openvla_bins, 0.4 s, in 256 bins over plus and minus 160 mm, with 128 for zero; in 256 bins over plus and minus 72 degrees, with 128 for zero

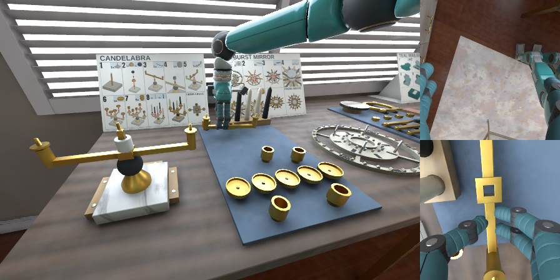R 37 -56 549, -1 86 50, 17 50 -85, 6, tips 0 -11 143, 12 12 146, -12 12 145. L -452 26 -282, 0 87 50, 83 -28 48, 126, tips 0 75 145, 12 -74 147, -12 -74 147. Base. Head -34 30. Camera 278, 0 -87 -50

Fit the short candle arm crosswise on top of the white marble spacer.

107 110 90 128 153 142 0 128 128 128 128 128 128 128 128 128 128 128 128 128 128 128 255 128 128 128 128 128 128 128 128 128 128 128 128 128 128
